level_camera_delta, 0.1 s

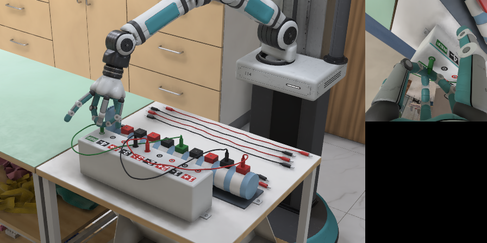R -238 853 1597, -25 91 -34, 65 -10 -75, 0, tips 0 -7 135, 93 -30 143, 5 5 137, -6 5 136, -93 -30 143. Base. Camera 1006, 1 46 89, 100 -1 0

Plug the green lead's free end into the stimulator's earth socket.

R500517500500500500500t500509492i497501502m493493493r507493494l503501501 B500500500
